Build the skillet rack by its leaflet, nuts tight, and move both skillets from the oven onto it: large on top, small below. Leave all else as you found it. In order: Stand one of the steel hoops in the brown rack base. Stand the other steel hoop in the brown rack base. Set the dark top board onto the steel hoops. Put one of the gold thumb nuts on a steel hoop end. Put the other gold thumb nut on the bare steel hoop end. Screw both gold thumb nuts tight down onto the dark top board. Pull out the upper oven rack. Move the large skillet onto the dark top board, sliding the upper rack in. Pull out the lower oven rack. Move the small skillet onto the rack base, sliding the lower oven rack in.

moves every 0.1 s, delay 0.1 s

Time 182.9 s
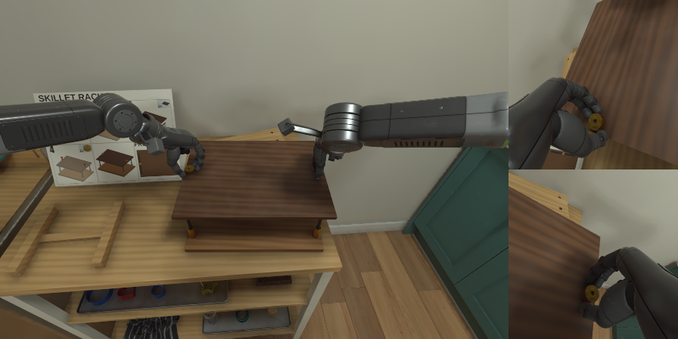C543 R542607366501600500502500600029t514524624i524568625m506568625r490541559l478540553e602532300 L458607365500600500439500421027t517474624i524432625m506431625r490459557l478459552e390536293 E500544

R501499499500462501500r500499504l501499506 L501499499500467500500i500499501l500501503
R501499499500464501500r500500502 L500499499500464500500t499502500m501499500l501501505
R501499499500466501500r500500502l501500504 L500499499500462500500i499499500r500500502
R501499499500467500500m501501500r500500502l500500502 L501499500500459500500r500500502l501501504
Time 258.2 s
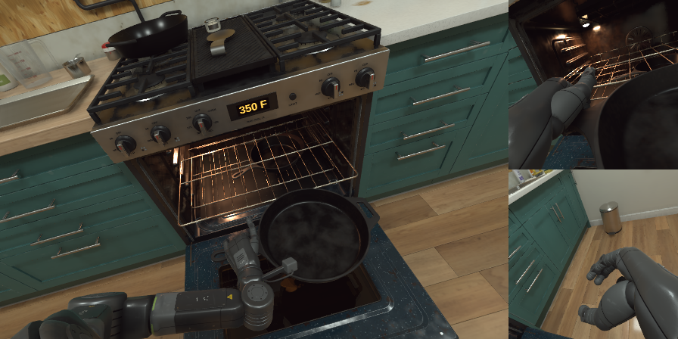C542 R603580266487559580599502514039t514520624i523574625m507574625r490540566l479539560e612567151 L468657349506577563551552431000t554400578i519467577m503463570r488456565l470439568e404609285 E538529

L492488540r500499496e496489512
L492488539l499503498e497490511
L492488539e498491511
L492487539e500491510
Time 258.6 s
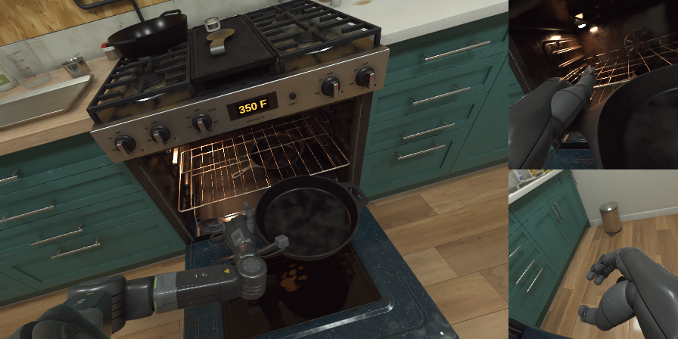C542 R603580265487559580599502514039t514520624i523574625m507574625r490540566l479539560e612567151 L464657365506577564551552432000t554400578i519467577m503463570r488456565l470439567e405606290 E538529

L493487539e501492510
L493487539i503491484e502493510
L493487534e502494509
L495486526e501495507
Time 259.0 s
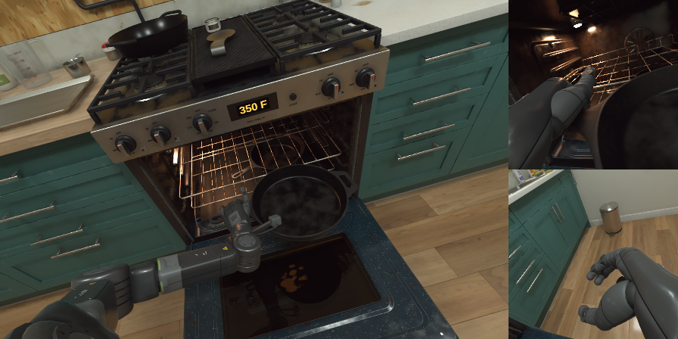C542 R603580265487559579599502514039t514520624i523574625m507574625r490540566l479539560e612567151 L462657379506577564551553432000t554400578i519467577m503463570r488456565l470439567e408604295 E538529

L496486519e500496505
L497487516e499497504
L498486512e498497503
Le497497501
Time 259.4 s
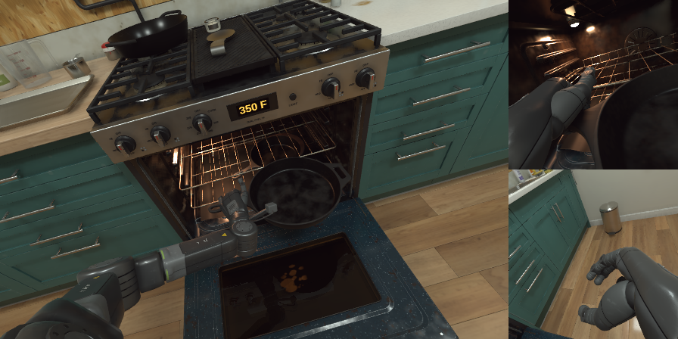C542 R603580265487559579599502514039t514520624i523574625m507574625r490540566l479539560e612567151 L460657387506577564551553432000t554400578i519467577m503463570r488456565l470439567e410604297 E538529

hold
L500487501
Lm502492490
L500487499
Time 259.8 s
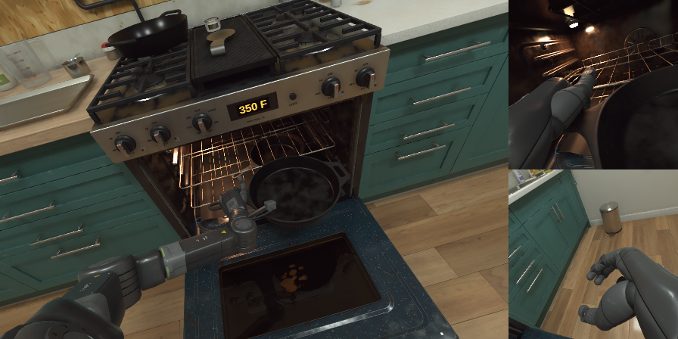C542 R603580265487559580599502514039t514520624i523574625m507574625r490540566l479539560e612567151 L460657387506577564551553432000t554400578i519467577m503464570r488457565l470439567e409604297 E538529

L503486487
L505485474e489499492
L508485463r500499496e486499489
L511484458e485498487
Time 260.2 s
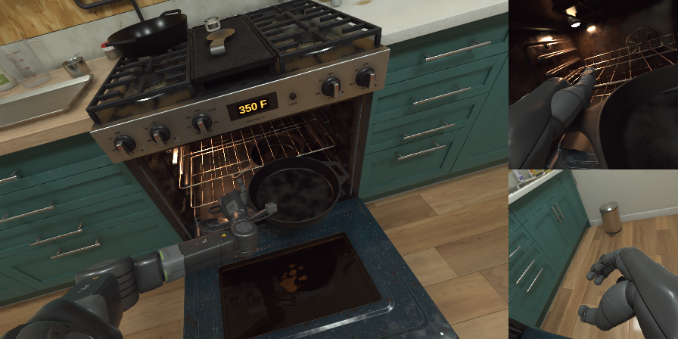C542 R603580265487559579599502514039t514520624i523574625m507574625r490540566l479539560e612567150 L460656381504577564552553433000t554400578i520466579m504463570r488456565l470439567e407604294 E538529

L513480457502502481500e483497486
L514476458502504481500e482494488
L517469463502507480500e481490492
L520463467502510480500e480485495
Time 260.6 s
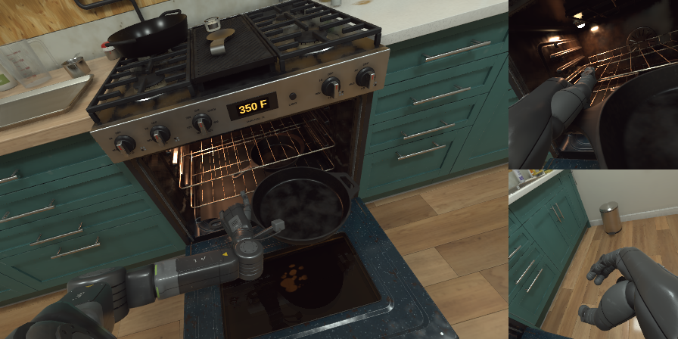C542 R603580265487559580599502514039t514520624i523574625m507574625r490540566l479539560e612567151 L465653364505578562550552431000t554400578i520466579m504463570r488457565l470439567e403604291 E538529

L524455475502514479500e480478500
L527449481501517479500e480471506
L528446487500519478500e479467509
L528447489499519478500e481465511
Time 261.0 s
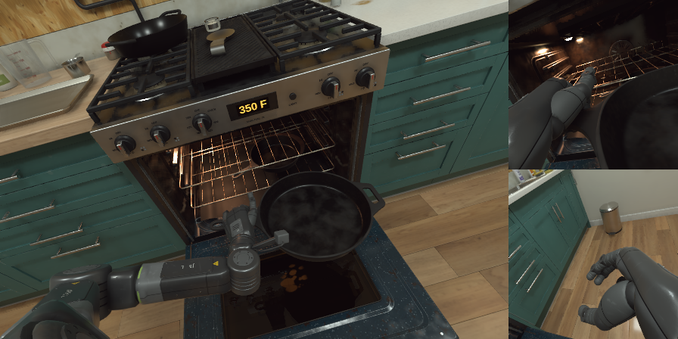C542 R603580265487559580599502514039t514520624i523574625m507574625r490540566l479539560e612567151 L475638355521579558534550420000t554400578i520466579m504463570r488457565l470439567e398596294 E538529

L527447490498519479500e483463511
L527446490497519480500e485462511
L527446490496519480500e487461511
L528447490495519481500e489460511
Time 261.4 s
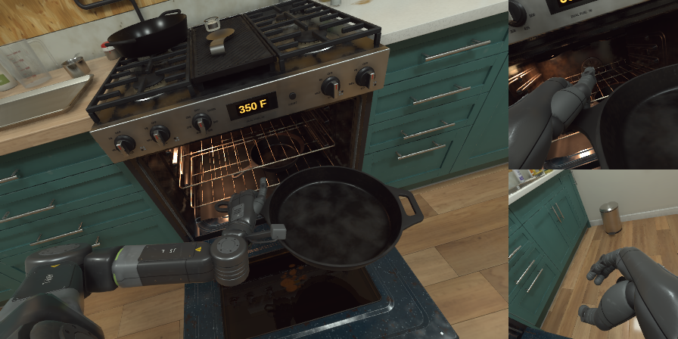C542 R603580265487559580599502514039t514520624i523574625m507574625r490540566l479539560e612567151 L486621352537578550514548414000t554400578i520466579m504463570r488457565l470439567e393584299 E538529

L528447490495519481500e488453512
L527447491494519482500
L527447491492519483500
L527448490491519484500
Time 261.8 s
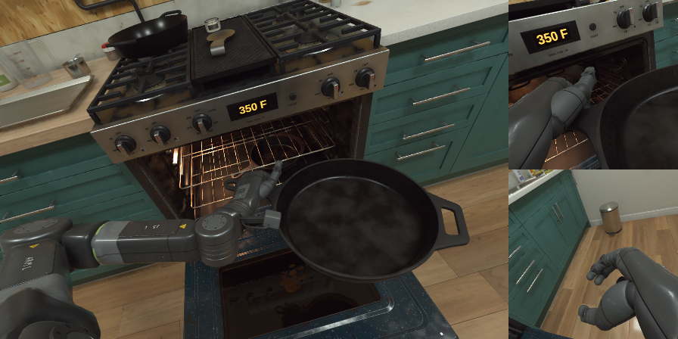C542 R603581266487559580599502514039t514520624i523574625m507574625r490540566l479539560e612567151 L495607349549577540495548412000t554400578i520466579m504463570r488457565l470439567e392572304 E538529

L528448491490518484500
L528447491489518484500
L527447491487518485500
L527447491486518485500
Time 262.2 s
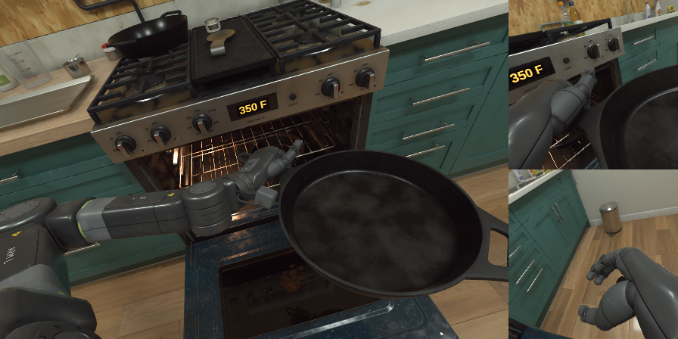C542 R603581266487559580599502514039t514520624i523574625m507574625r490540566l479539560e612567151 L507589346558577524471548417000t554400578i520466579m504463570r488457565l470439567e393567307 E538529

L525451492485517486500
L520459493485514487500e509496508
L511472495484508488500e504496504
Le501496501
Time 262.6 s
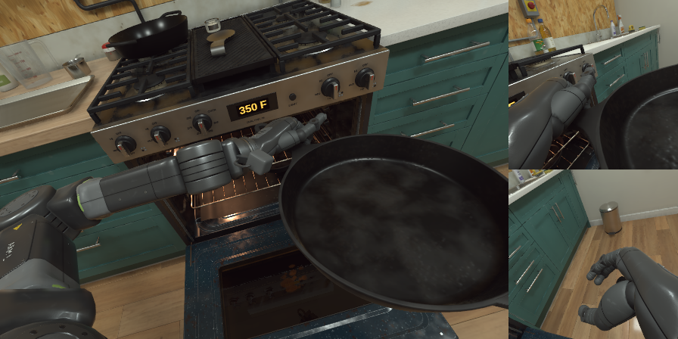C542 R603581266487559580599502514039t514520624i523574625m507574625r490540566l479539560e612567151 L516576343564576512456548424000t554400578i520467578m504463570r488457565l470439567e396566311 E538529

L500490498e498495499
Le499496499
Le499496499
L500490497480500489500e499496499
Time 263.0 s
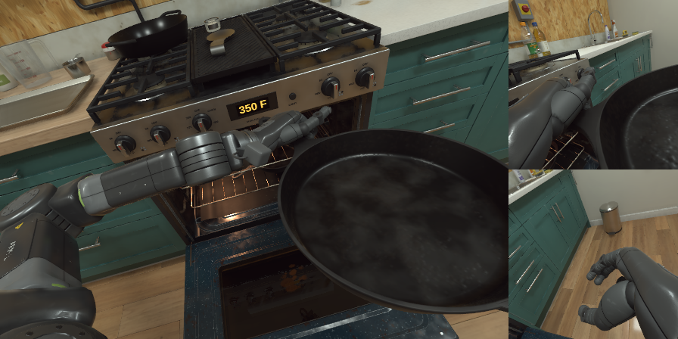C542 R603580266487559580599502514039t514520624i523574625m507574625r490540566l479539560e612567151 L516576344565575512457549424000t554400578i520467579m504463570r488457565l470439567e396566310 E538529

L499490497476500488500e500495499
L499490497475500488500e500494499
Le499493500
L498490497481500491500e501495500
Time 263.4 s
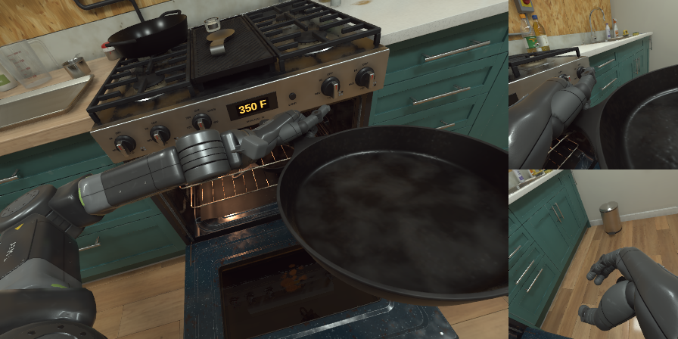C542 R603580265487559580599502514039t514520624i523574625m507574625r490540566l479539560e612567151 L516576343568573505459544420000t554400578i520467579m503463570r488457565l470439567e396566310 E538529

Le500495500
Le500495499
L499491496483500491500e501496500
Le501496501
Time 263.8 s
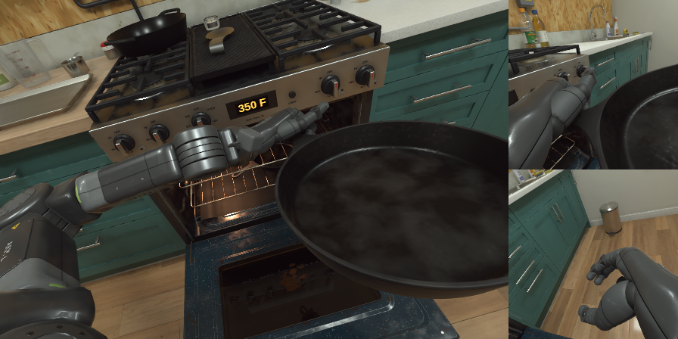C542 R603580265487559580599502514039t514520624i523574625m507574625r490540566l479539560e612567151 L516575343569573504459543419000t554400578i520467579m503463570r488457565l470439567e395565310 E538529

Le501496501
L498490498484500492500e501494499
L498490497483500492500e502495499
Le501494500
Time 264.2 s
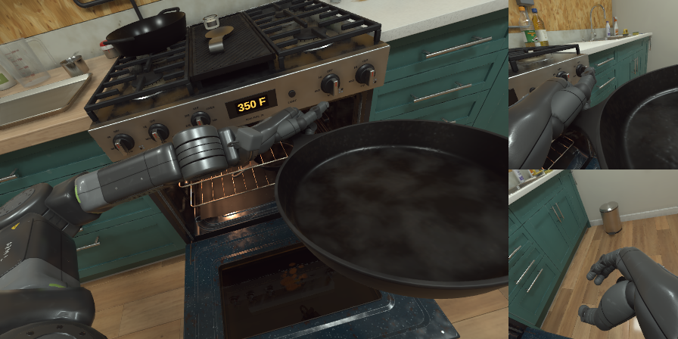C542 R603579265487559580599502514039t514520624i523574625m507574625r490540566l479539560e612566151 L516575343569572503459542419000t554400578i520467579m503463570r488457565l470439567e395565310 E538529

Le501496500
Le501496501
Le501495501
Le501495501
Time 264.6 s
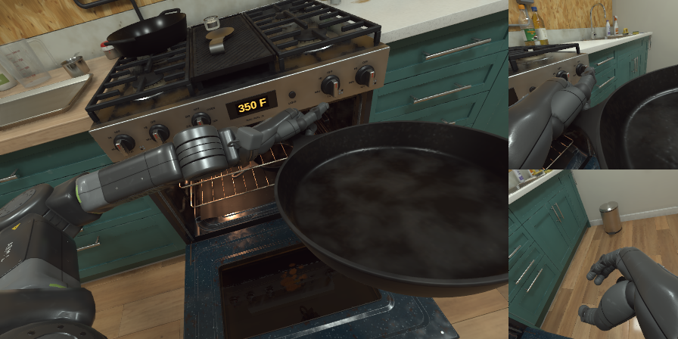C542 R603580265487559580599502514039t514520624i523574625m507574625r490540566l479539560e612567151 L516575343569572502459542419000t554400578i520466579m503463570r488457565l470439567e395566310 E538529

L499491497483500491500e502495500
R500498499
hold
hold
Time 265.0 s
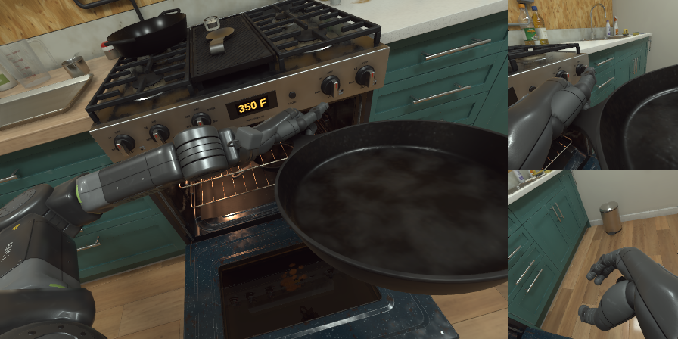C542 R603580265487559580599502514039t514520624i523574625m507574625r490540566l479539560e612567151 L516575343570571502460541418000t554400578i520467579m503463570r488457565l470439567e395565310 E538529

R499495498 L498488497
R499490498e497500501 L498482496e502497499
R499484497e495497500 L498476496485499492500e503494498
R499480497501500499500e493493499 L498471496e503488497
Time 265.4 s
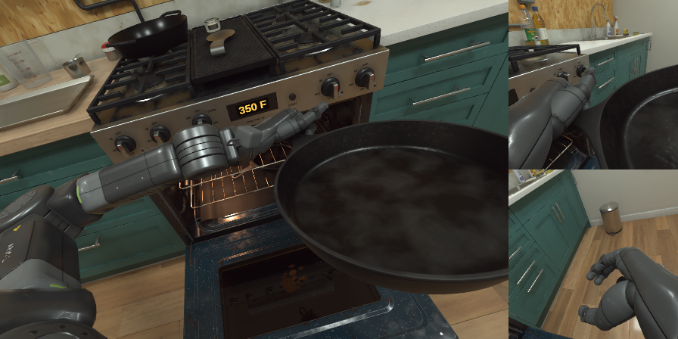C541 R605580267487559580599502514039t514520624i523574625m507574625r490540566l479539560e613570153 L518575344570571503460542419000t554400578i520467579m503463570r488457565l470439567e397569311 E538529

R499478497e493492501 L498469496e503484497
R500473498e493490502 L499466497e503482497
R500472498e493490503 L499463497e504481497
R500475499e493488502 L498466498484500492500e503481496
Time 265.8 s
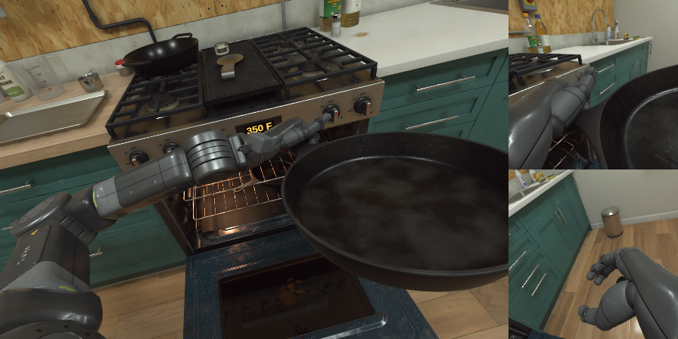C539 R610581272488559580599502513039t514520624i523574625m507574625r490540566l479539560e614578158 L523577350570571502459542419000t554400578i520467579m503463570r488457565l470439567e404576317 E538529

R499476499e493487502 L498469497e502481496
R499477499e493486501 L499470498485500492500e502480496
R499476498e493486501 L499468497e503479496
R500477498e493485501 L499468498e503479497
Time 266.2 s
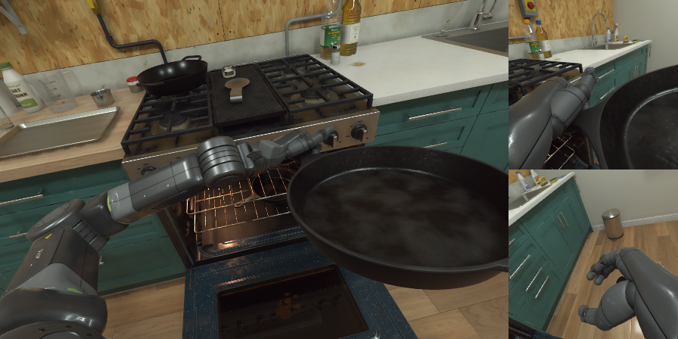C536 R614584276489559580599502513039t514520624i523574625m507574625r490540566l479539560e614582163 L528579355570571501459542419000t554400578i520467579m503463570r488457565l470439567e409579321 E538529

R500478498e493486501 L498469497e502480497
R499479498e493486501 L498470498e502480497
R499477498e493485502 L498469498e502479497
R500477498e494485501 L499469498e503479497
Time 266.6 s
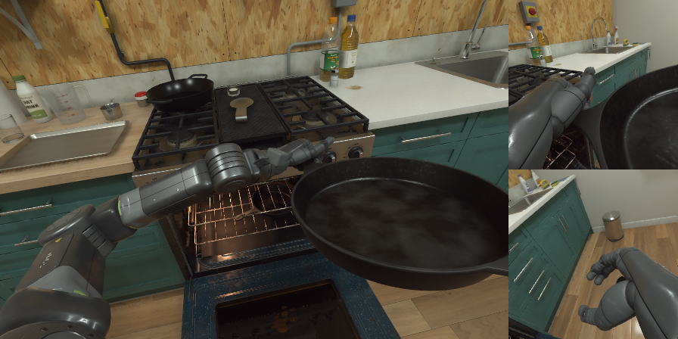C534 R618586281489559580599502512039t514520624i523574625m507574625r490540566l479539560e616588168 L532582361570571501458542420000t554400578i520467579m503463570r488457565l470439567e414584325 E538529

R500478499e494485502 L499470497e503480497
R500478499e494485502 L498469497e503479497
R499477498e494485502 L498468498e502478497
R499478498e494485501 L498469498e502478498
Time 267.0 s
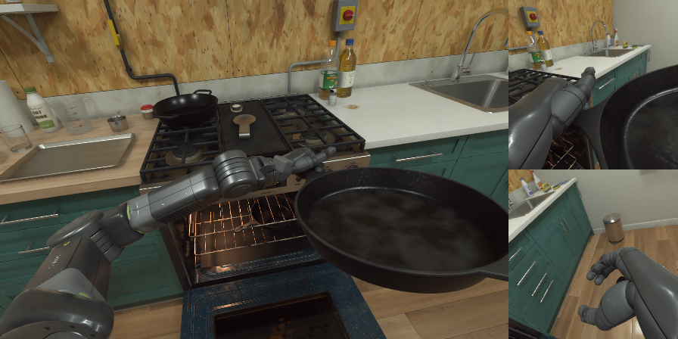C532 R621587285489559580599502512039t514520624i523574625m507574625r490540566l479539560e616590172 L536583364570571501458542420000t554400578i520467579m503463570r488457565l470439567e418585327 E538529

R499478498e494485502 L498469498e503479498
R500479498e494485502 L498470498e503480498
R500479498e494485503 L499468498484500493500e503480499
R500478498e495486503 L499468498e503479499
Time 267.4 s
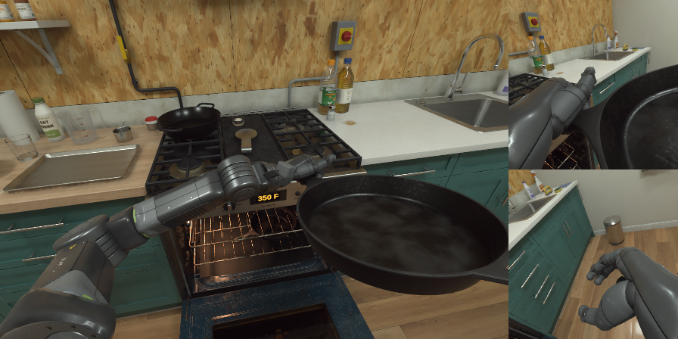C531 R624589288489559580599502512039t514520624i523574625m507574625r490540566l479539560e616594175 L538585367570572501457542420000t554400578i520467579m503463570r488457565l470439567e422587329 E538529

R499478499500500500500e495486503 L498469498e502480498
R499479498e494486503 L498469498e502480498
R500478498e494485503 L498468498484499492500e503480498
R500478498e494486504 L498467498e503479499
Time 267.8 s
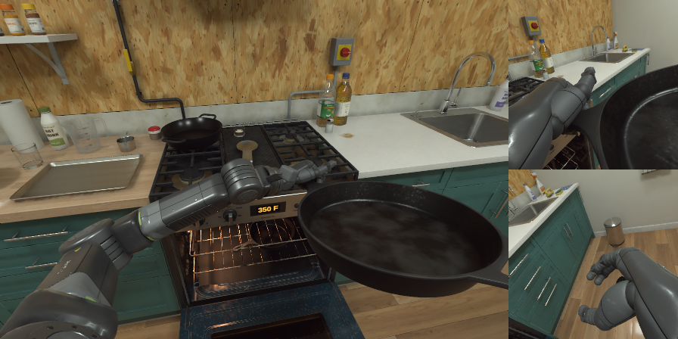C530 R626590291489559580599502512039t514520624i523574625m507574625r490540566l479539560e616597178 L541586370569572500457542420000t554400578i520467579m503463570r488457565l470439567e425589330 E538529

R499478498e494486505 L498468498e503480499
R499479498e494488505 L499469499e503481499
R499480498e493489505 L499471498e504482499
R500482498e492490504 L498473498e503483498
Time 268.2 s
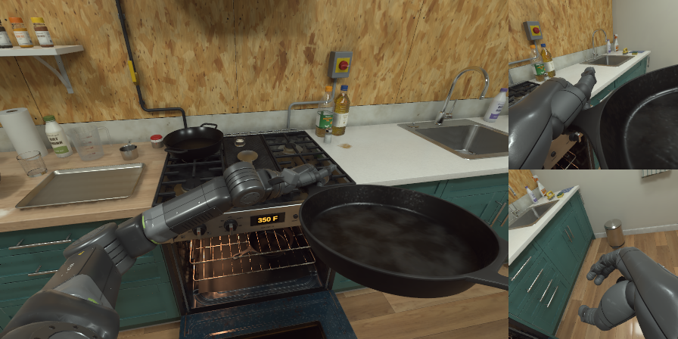C529 R627591292489559580599502512039t514520624i523574625m507574625r490540566l479539560e614601181 L542587372569572500457542420000t554400578i520467579m503463570r488457565l470439567e427591331 E538529

R499487498e491494504 L497477498e502487497
R500491498500500500500e492500506 L498482498e504497497
R499496498e494505506 L498486498e505502499
Le503502500
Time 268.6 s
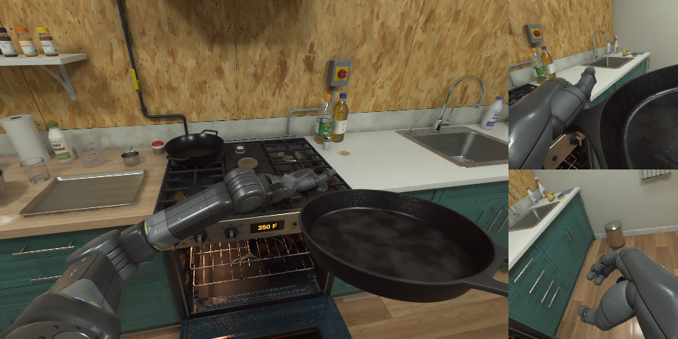C529 R628593293489559580599502512039t514520624i523574625m507574625r490540566l479539560e612606183 L543590372570572500457541420000t554400578i520467579m503463570r488457565l470439567e428595330 E538529

hold
hold
L498487498483500492500
hold
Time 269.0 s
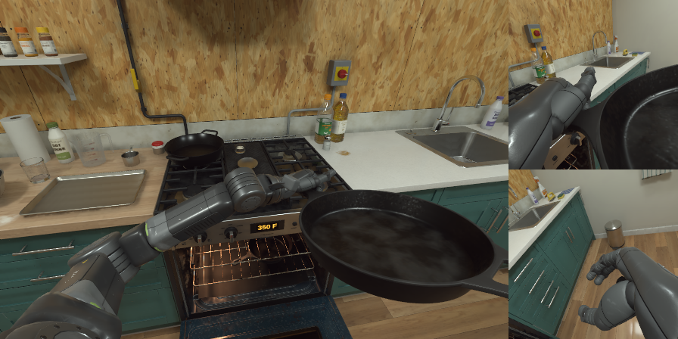C529 R628593293489559580599502512039t514520624i523574625m507574625r490540566l479539560e611606183 L543590372569572500457541420000t554400578i520467579m503463570r488457565l470439567e428595330 E538529

E488504
L498488498484499492500 E462511
E429521
E406528
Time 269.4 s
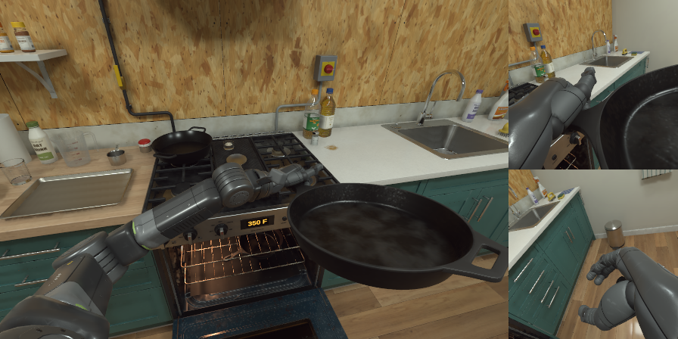C532 R614592315475559577596502529039t514520624i523574625m507574625r490540566l479539560e617605204 L516588378568572512472541413000t554400578i520466579m503463570r488457565l470439567e411594316 E528532

E402530
E420524
hold
hold
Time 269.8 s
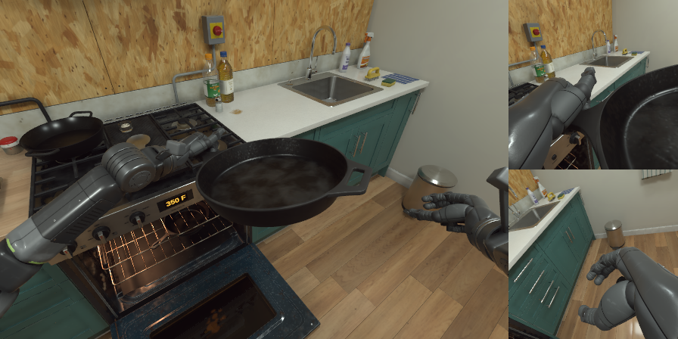C537 R581590347453559565582502558039t514520624i523574625m507574625r490540566l479539560e619603243 L469586376561572533501541409000t554400578i520467579m503463570r488457565l470439567e388591284 E510538

hold
hold
hold
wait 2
B499500501
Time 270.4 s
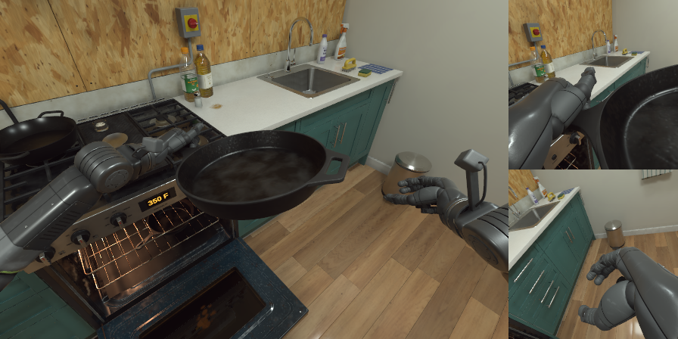C538 R579590348452559564581502559039t514520624i523574625m507574625r490540566l479539560e619603245 L466586375561572533502541409000t554400578i520467579m503463570r488457565l470439567e387591283 E509538

B496502507
B490504517
B483507528
B477509537
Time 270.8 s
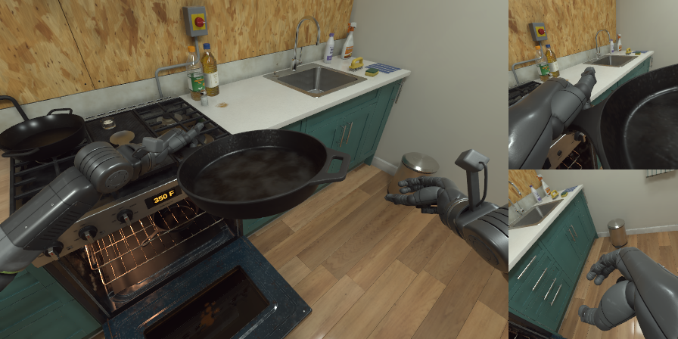C538 R579590347451559564581502559039t514520624i523574625m507574625r490540566l479539560e618603243 L466586375560572534502541409000t554400578i520466580m504463571r488457565l470439567e386591281 E509538

R497497495500500500500 B472511546
R498497496 L496488495489500486500 B467512554
B462514561
L499489498488500487500 B458515568
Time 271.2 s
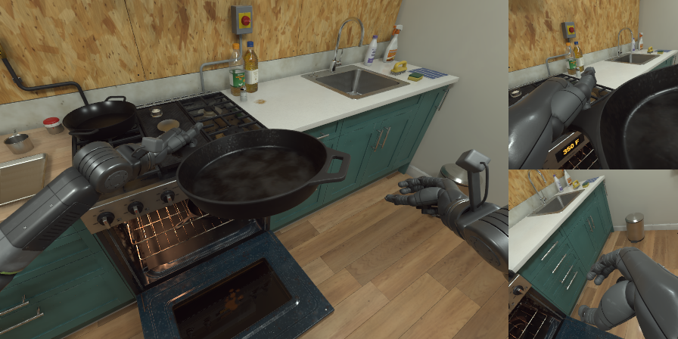C538 R579590347451559564581503559039t514520624i523574625m507574625r490540566l479539560e619603244 L466586375560572534502541409000t554400578i520466579m503463571r488457565l470439567e387591282 E509538

B455516573
L499488497488500487500 B452516578
L499488496488500488500 B451517580
R501498497 B450517581
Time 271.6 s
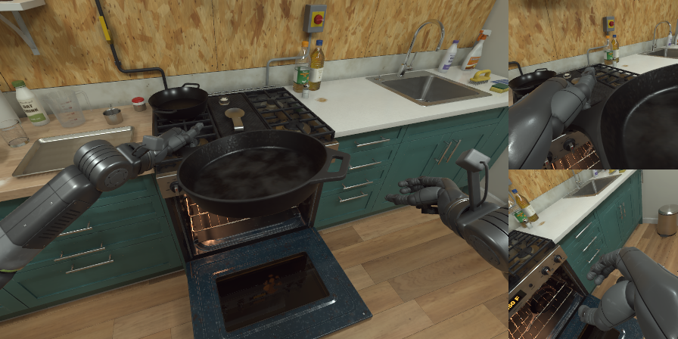C538 R579590347451560564581502559039t514520624i523574625m507574625r490540566l479539560e619603244 L466586375559574533502539408000t554400578i520466579m504463571r488457565l470439567e388590283 E509538

L501488498488500488500 B449517583
L500489497489500487500 B450517581
L501488498489499488500 B451517579
L500488497488499488500 B454516574
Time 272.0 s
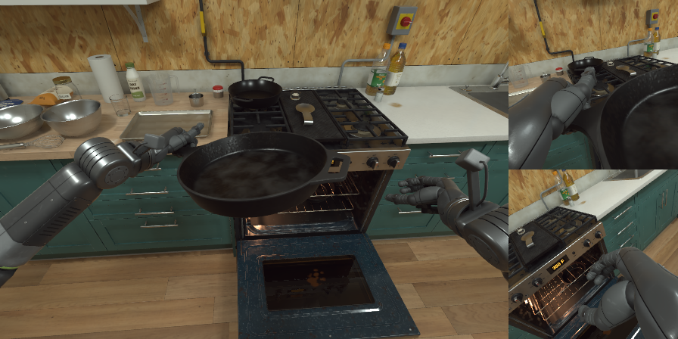C538 R580590348451560564581502559039t514520624i523574625m507574625r490540566l479539560e620603245 L466586375558575532501539408000t554400578i520466579m503463571r488457565l470439567e388590284 E509538

L501488498488499489500 B456515571
L502488498488499489500 B460514566
L502489498 B464513558
L501489499489499489500 B469511550
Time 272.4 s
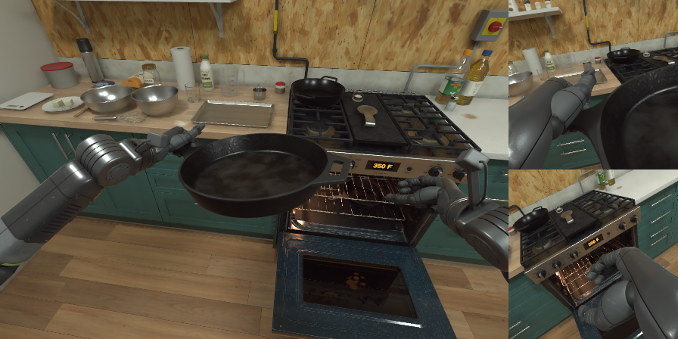C538 R580590348451559564581502559039t514520624i523574625m507574625r490540566l479539560e620603245 L467586375556577531500537407000t554400578i520466579m504463571r488457565l470439567e389589286 E509538

B475509541
L500488499489499488500 B481508532
B486506523
L500489499489499487500 B493503512
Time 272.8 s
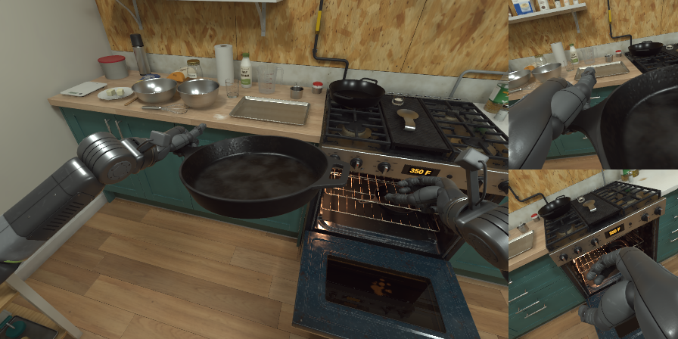C538 R580590349452560564581502559039t514520624i523574625m507574625r490540566l479539560e620603245 L466586376554579530499537407000t554400578i520466579m504463571r488457565l470439567e389589288 E509538

B499501505
B504501506
B509501512
L498487499490498486500 B514502521
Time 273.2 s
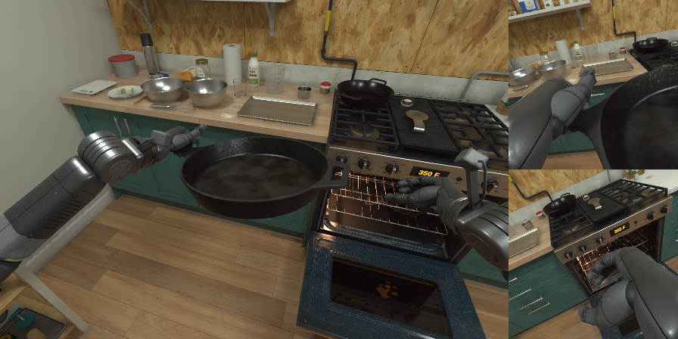C538 R579590349451559564581502559039t514520624i523574625m507574625r490540566l479539560e618603244 L466587376553580530498536407000t554400578i520466580m504463571r488457565l470439567e388589287 E509538

B519503528
B524505535
B529506541
L497489499490499486500 B533506548
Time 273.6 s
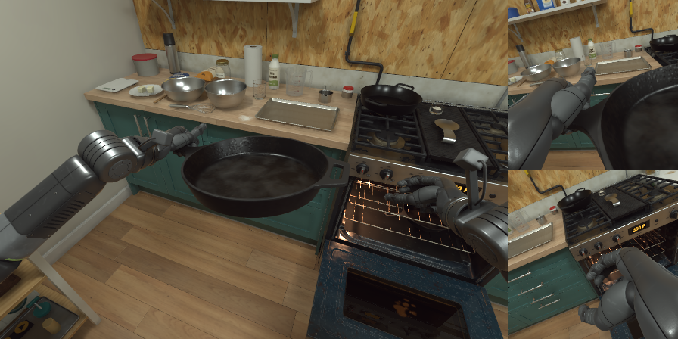C538 R579590349451559564581502559039t514520624i523574625m507574625r490540566l479539560e619603242 L466586376552580530498536407000t554400578i520466580m504463571r488457565l470439567e389588288 E509538

B537507554
L498488498490499487500 B540508559
L499488497492500483500 B544509564
L498488498493500479500 B547510569
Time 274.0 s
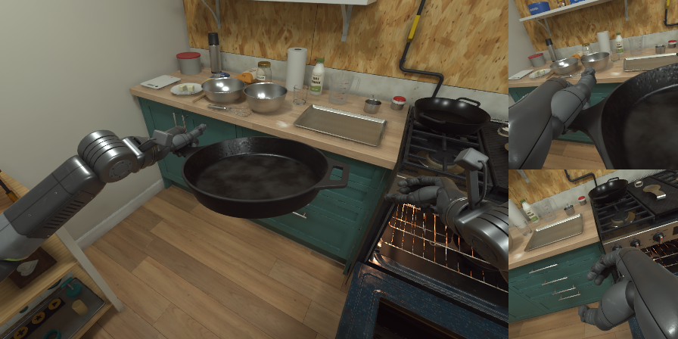C538 R579590348451559564581503559039t514520624i523574625m507574625r490540566l479539560e618603240 L466586375553579531498538407000t554400578i520465580m504463571r488457565l470439567e389589287 E509538

L497488498491499481500 B551511574
B553511577
L496488499489499487500 B554512579
L498489498490499485500 B556513582
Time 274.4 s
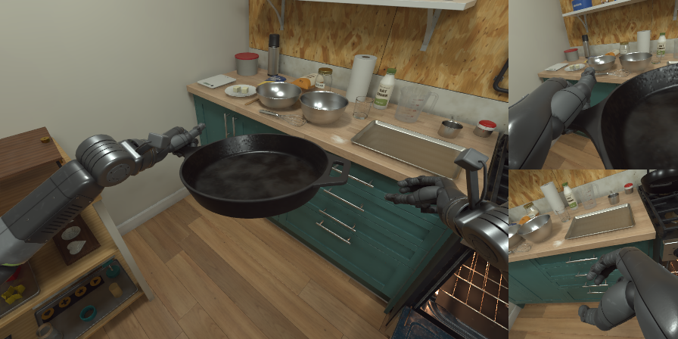C538 R579590348451559564581503559039t514520624i523574625m507574625r490540566l479539560e618603238 L466586375554578532499538408000t554400578i520465580m504463571r488457565l470439567e389589286 E509538

L498488497491500483500 B558513584
L497488498490500483500 B559513586
L496488498489500486500 B559514587
L496489498489499488500 B558514586
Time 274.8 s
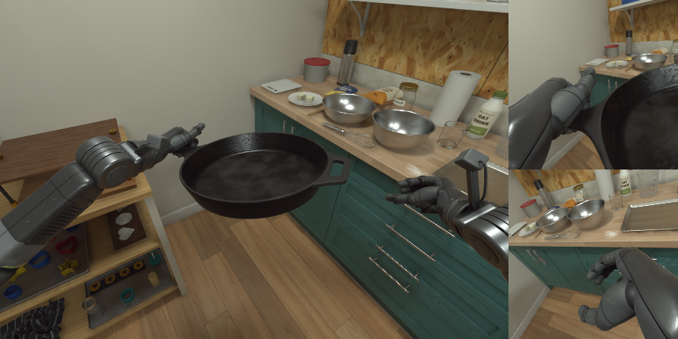C538 R579590348451559564581503559039t514520624i523574625m507574625r490540566l479539560e618603238 L466586375556576532500539408000t554400578i520466580m504463571r488457565l470439567e389590285 E509538

L496489497490499486500 B558513585
L497489497490500484500 B556512582
B556512581
L499487496489500486500 B554512580
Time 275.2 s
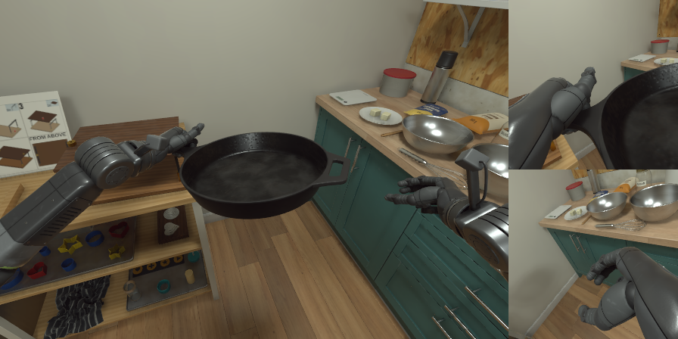C538 R579590348451559564581503559039t514520624i523574625m507574625r490540566l479539560e619603238 L466586375557576533500540408000t554400578i520466580m504463571r488457565l470439567e388590284 E509538

L498489498489500486500 B551511575
L497489498490499484500 B549511572
B547510568
B544509564
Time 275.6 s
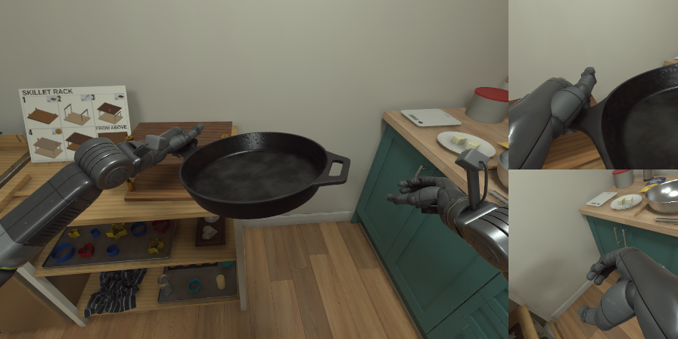C538 R579590348451560564581503559039t514520624i523574625m507574625r490540566l479539560e619603239 L466586375558575533501540408000t554400578i520466580m504463571r488457565l470439567e388590283 E509538

L499489497489500485500 B539508557
L499488496489500486500 B536507552
L499488496489500487500 B531506545
B527505539
